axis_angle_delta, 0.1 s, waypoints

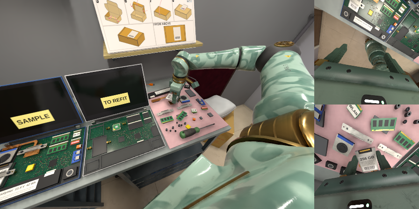R 447 -397 68, 1 -1 -100, -43 90 -1, 54. L 401 283 272, 0 0 -100, 0 -100 0, 110. Base. Head -36 46. Camera 151 -47 476, 56 -41 -72, -59 -81 0

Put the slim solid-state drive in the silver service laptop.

right position: 0.2 11.8 0.0; rotation: 0.01 0.00 1.00 39.7; gripper: 4.2
left position: 0.0 0.0 0.0; rotation: -0.86 -0.51 0.01 0.1
base: 0.0 0.0 0.0
head: 0.1 0.0
